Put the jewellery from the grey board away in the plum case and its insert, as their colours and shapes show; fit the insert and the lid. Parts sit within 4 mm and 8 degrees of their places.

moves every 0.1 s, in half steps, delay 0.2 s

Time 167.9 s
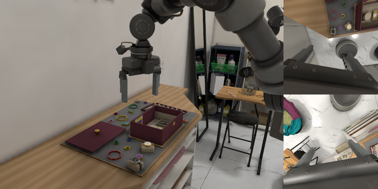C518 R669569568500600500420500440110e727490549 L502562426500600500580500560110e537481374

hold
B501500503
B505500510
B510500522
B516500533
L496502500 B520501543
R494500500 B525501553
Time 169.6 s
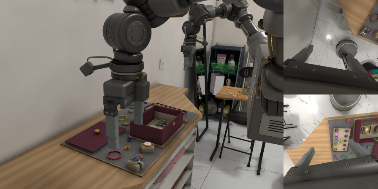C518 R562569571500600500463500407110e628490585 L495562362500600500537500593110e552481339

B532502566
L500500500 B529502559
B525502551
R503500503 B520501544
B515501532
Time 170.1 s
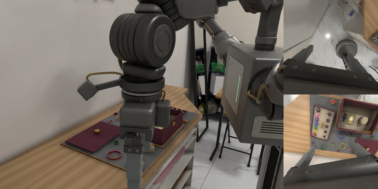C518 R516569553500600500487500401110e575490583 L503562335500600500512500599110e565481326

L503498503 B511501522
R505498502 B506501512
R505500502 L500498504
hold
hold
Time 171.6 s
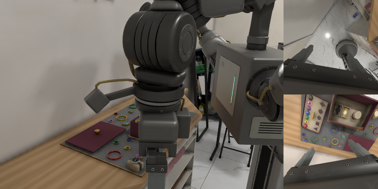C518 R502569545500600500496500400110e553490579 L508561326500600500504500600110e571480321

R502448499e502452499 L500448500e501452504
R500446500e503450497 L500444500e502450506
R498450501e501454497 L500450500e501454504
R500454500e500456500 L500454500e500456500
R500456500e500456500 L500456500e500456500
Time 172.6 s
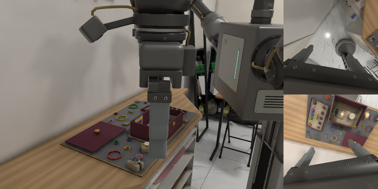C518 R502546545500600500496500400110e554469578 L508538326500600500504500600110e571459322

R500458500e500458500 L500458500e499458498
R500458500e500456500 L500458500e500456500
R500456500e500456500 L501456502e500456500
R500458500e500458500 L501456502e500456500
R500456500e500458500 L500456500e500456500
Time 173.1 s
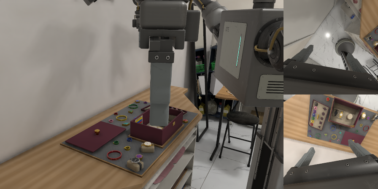C518 R502535545500600500496500400110e554458578 L508528326500600500504500600110e571448322

R500458500e501458502 L500458500e499458498
R500464500e499460503 L500464500e499460496
R500476500e497468503 L500476500e498470494
hold
L500498500
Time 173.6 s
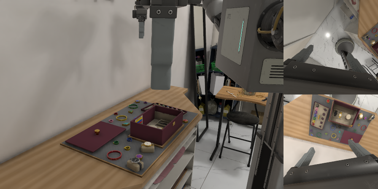C518 R502524545500600500496500400110e553445579 L508517326500600500504500600110e571436322

hold
hold
hold
R503506492500496500460
R504518481500490500460
R504546455500474500460
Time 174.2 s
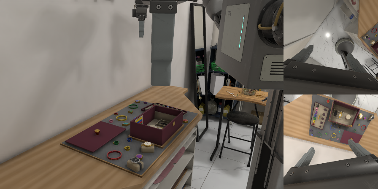C518 R502524545500600500496500400110e553445579 L508517326500600500504500600110e571436321

R506570427500456500472
R509592400500442500500
R511602382500434500500e404544451
R512608375500430500500e393552432
R512608375498428501500e394552414
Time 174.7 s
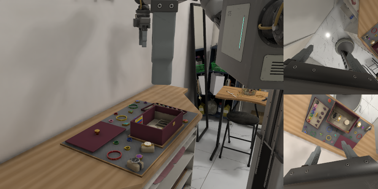C518 R504540529500600501529501404068e538451572 L508517326500600500504500600110e571436321

R512610375498426501500e396554396
R513608373498426501500e401562382
R512608375498428501500e412572375
R512608375498428501500e424582369
R510608376498430501500e438586365
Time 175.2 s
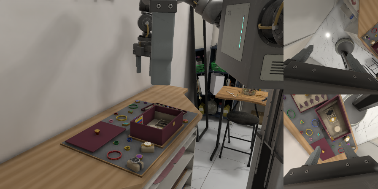C518 R506565501500600501576501435068e517462551 L508517326500600500504500600110e571435321

R512608380498432501500e453590366
R509610396500438500500e467592380
R507608418500450500500e481592400
R504608449499470503500e489596438
R501606476499486503500e493610475
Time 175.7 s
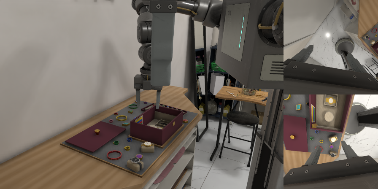C518 R510595469501600501600499493068e502489514 L508517326500600500504500600110e570435321

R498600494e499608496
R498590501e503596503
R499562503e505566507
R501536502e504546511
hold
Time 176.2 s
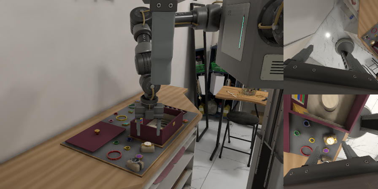C518 R510620464500600500600500503068e502513511 L508517326500600500504500600110e571436321

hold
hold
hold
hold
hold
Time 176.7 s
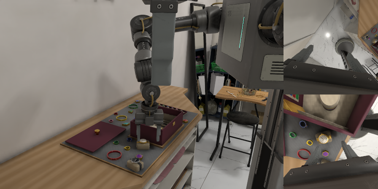C518 R510622464500600500600500502068e502515512 L508517326500600500504500600110e571435321

R493500509
R483500517
R474504527
R472508528
R480516521
R493520509e503520514
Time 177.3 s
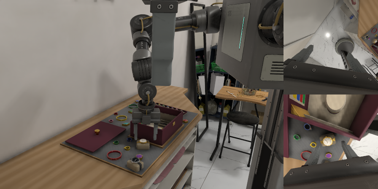C518 R507623468500600500600500502068e502515515 L508517326500600500504500600110e571435321

R501518502e505528507
R500514500e505526507
R500520500e505526502
R500526500
R500522500
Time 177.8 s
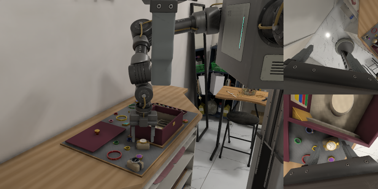C518 R505628470500600500600500502068e503521518 L508517326500600500504500600110e571435321

R500514500
R500508500
hold
hold
hold
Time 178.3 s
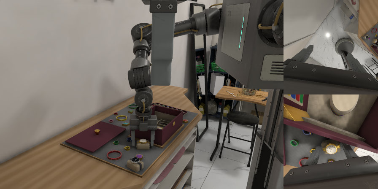C518 R505631470500600500600500502068e504523518 L508517326500600500504500600110e571435321

R501498502500500500460
R500498500500500500460
R500500500500500500460
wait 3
R500500500500500500460
R500500500500500500490
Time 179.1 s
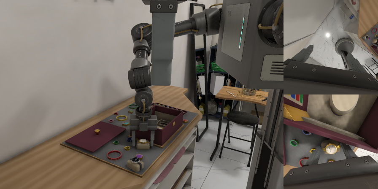C518 R505631470500600500600500502058e504523518 L508517326500600500504500600110e571435321

R500496500500500500490
R500488500500500500490
R500466500
R500436500
R501410504e489434517
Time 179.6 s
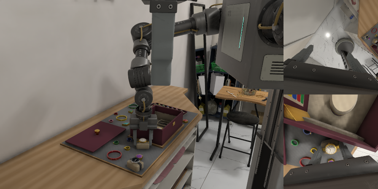C518 R505629470500600500600500502053e504522518 L508517326500600500504500600110e571435321

R505398507499502498500e490418519
R514406525499510498500
R526428552500520500500
R543456584500530500500
R554480612500540500500
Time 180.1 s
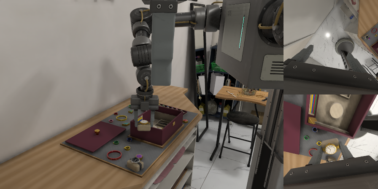C518 R507608473500600500600500498053e502507523 L508517326500600500504500600110e570435321

R561498626499546498500e531498619
R564506628501546497500
R559524615501542497500
R548550593502534499500
R533572564500524500500
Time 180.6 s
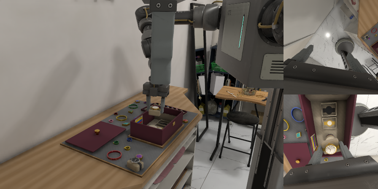C518 R522606504500600500592500460053e510505555 L508517326500600500504500600110e570435321

R517584532500512500500
R507574512
R501548502e502532495
R499522498e499514492
hold
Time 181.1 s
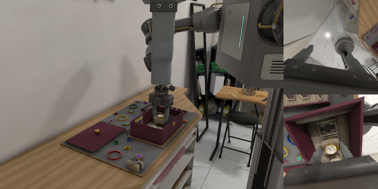C518 R526622513500600500586500450053e516519564 L508517326500600500504500600110e570435321

R500500500
hold
hold
hold
hold
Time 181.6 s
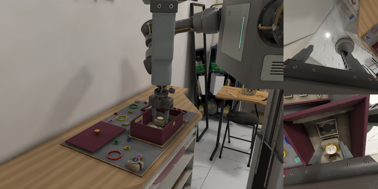C518 R526624513500600500587500450053e516520563 L508517326500600500504500600110e571435321

hold
R500510500
R501520502500502500500
R501522502
R500516500e508520503
R501512502e511522506
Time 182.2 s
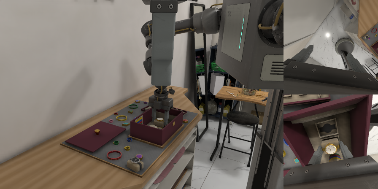C518 R526627513500600500586500449053e517523563 L508517326500600500504500600110e571436321

R503510501e512522508
R501508502e508516503
hold
R501502502
hold
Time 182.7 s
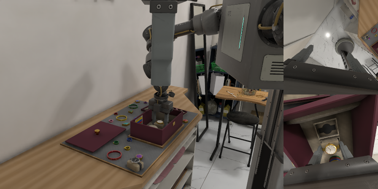C518 R526630513500600500586500449053e519527565 L508517326500600500504500600110e571436321

hold
R502502499500500500515
hold
hold
R500500500
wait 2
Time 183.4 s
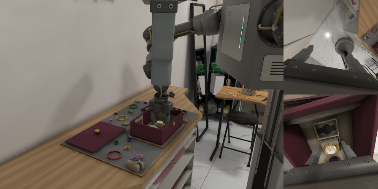C518 R526630513500600500586500449068e519527564 L508517326500600500504500600110e571436321

R500496500
R500488500
R498470494
R494444483500502500500
R484422459
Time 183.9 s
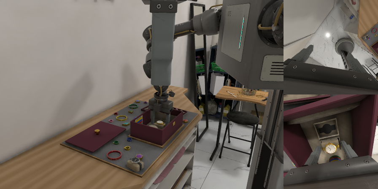C518 R526628513500600500586500449068e519526565 L508517326500600500504500600110e571436321

R473414425500504500500
R463428397502508499500e440446394
R455450378502510499500e443456374
R452476370502508499500
R452492369500508500500
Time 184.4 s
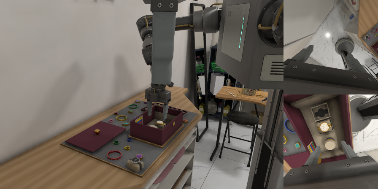C518 R520611496500600500584500446068e509515552 L508517326500600500504500600110e571436321

R452498370498508501500
R453500372498508501500
R452508370500508500500e496506373
R452524370500510500500e506516371
R455542378500508500500e517532378
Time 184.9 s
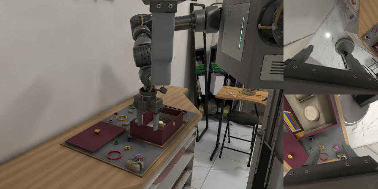C518 R508609463500600500580500440068e502513520 L508517326500600500504500600110e570435321

R460562391499506503500e527548387
R469562420499504503500e530546409
R483544455499504503500
R491522482
R497510497
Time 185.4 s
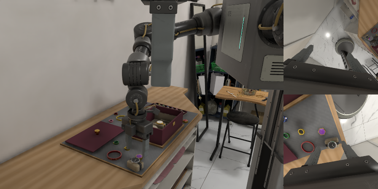C518 R498621436501600500576500435068e508522488 L508517326500600500504500600110e571435321

hold
hold
hold
hold
hold
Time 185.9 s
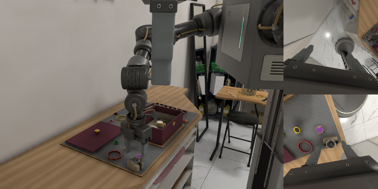C518 R498622435500600500576500434068e509523487 L508517326500600500504500600110e571436321

hold
R498508501
R497516499
R499530498
R499538498500498500500
R500536500
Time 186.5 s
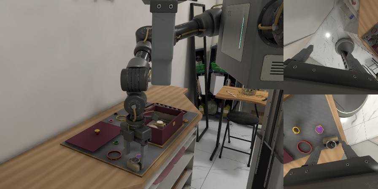C518 R498626435500600500575500434068e509526486 L508517326500600500504500600110e571436321

R501524502
R500512500
hold
hold
hold
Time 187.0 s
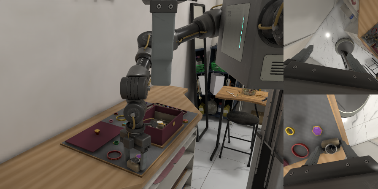C518 R498631435500600500576500435068e511529485 L508517326500600500504500600110e571436321

R501498502500500500460
R501498502500500500460
R501500502500500500460
R500500500500500500460
R500500500500500500490
R500500500500500500490
R500496500500500500490
R500488500
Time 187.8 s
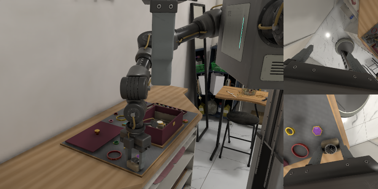C518 R498631435500600500576500435053e511529485 L508517326500600500504500600110e571436321

R501466504500496500500
R504438511500488500500
R511414530500470500500
R523400553499444498500
R529406577499420498500
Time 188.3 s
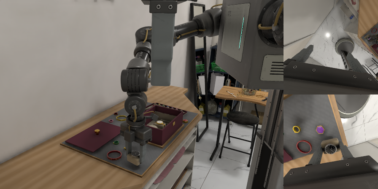C518 R498622436499600500580500439053e509525487 L508517326500600500504500600110e571436321

R535426592500404500500
R540454598502398499500
R541478600502394499500e491450578
R540494598501396497500
R540500598501396497500
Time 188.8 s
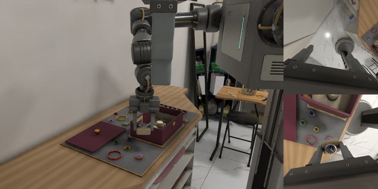C518 R506604457499600500600501509053e502507508 L508517326500600500504500600110e570436321

R540500598502396499500
R540500598500396500500
R539500596500396500500e511482579
R540500598500396500500e516486580
R541500596502396499500e521506595
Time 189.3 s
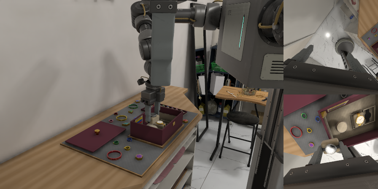C518 R516604481500600500554500584053e502500527 L508517326500600500504500600110e570435321

R539498596500396500500e530518606 Le500496500
R539502596500396500500e539524613
R540510598500396500500e551534617
R537522595502396499500e557542611
R536550589502402499500e566564605
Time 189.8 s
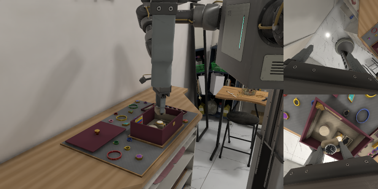C518 R525604505500600499467500594053e509502552 L508517326500600500504500600110e570436321

R530570572500420500500e570576587
R521586550500446500500e558582557
R511574528500470500500
R504548511
R500522500501496502500
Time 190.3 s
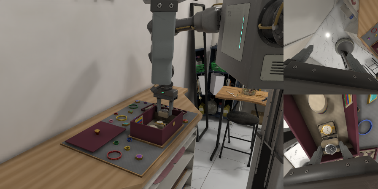C518 R533621524501600500415500552053e525520576 L508517326500600500504500600110e571435321

hold
hold
hold
hold
hold
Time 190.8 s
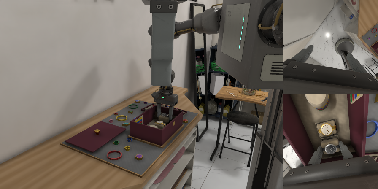C518 R533624524500600500414500551053e526523576 L508517326500600500504500600110e571435321

hold
hold
R500510500
R500520500
R500522500
R500514500
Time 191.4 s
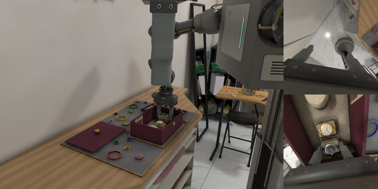C518 R533625524500600501414500551053e526523576 L508517326500600500504500600110e571435321

R500510500
R500508500
R502508499
hold
R500502500
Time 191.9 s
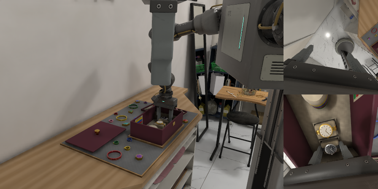C518 R533629524500600500414500551053e527526576 L508517326500600500504500600110e571435321

hold
hold
R500502500500500500510
hold
hold
R500500500
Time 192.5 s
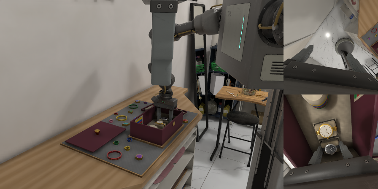C518 R533629524500600500414500551053e527526576 L508517326500600500504500600110e571435321

R500496500
R500488500
R500468500
R500442500
R492420507500508500500
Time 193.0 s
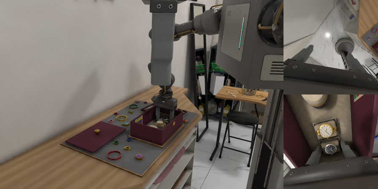C518 R533628524500600500414500551063e527525576 L508517326500600500504500600110e571435321

R481410518500522500500e500420522
R465422533500542500500
R451446546500560500500
R439472558499574498500
R433490564499580498500
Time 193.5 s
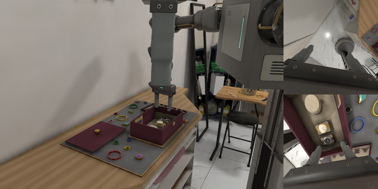C518 R529611527499600500422500563063e527511580 L508517326500600500504500600110e571435321

R431498565500582500500
R430500563502582499500e520492518
R430502563502582499500e513492512
R430508563501582502500e506500504
R430526563501582502500
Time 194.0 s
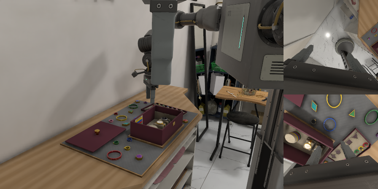C518 R513607542500600500480500598063e536506589 L508517326500600500504500600110e571435321

R433554564500582500500
R437574560500576500500
R444584554503568501500
R456572541503552501500
R474548523501530502500
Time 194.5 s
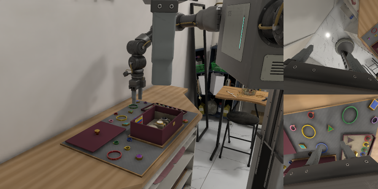C518 R495616558501600499549500587063e535511588 L508517326500600500504500600110e571435321

R488522509501514502500
R498508501
hold
hold
hold
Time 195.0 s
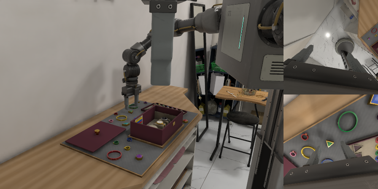C518 R489627564500600500570500571063e532519584 L508517326500600500504500600110e571435321

hold
hold
hold
R500504500500500500477
R498510501
R499522498
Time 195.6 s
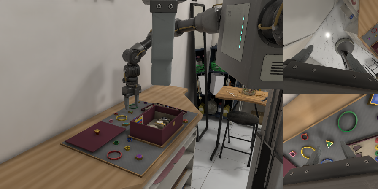C518 R489627564500600500570500572063e532519584 L508517326500600500504500600110e571435321

R499530498
R499526498
R500516500
R502508499
hold
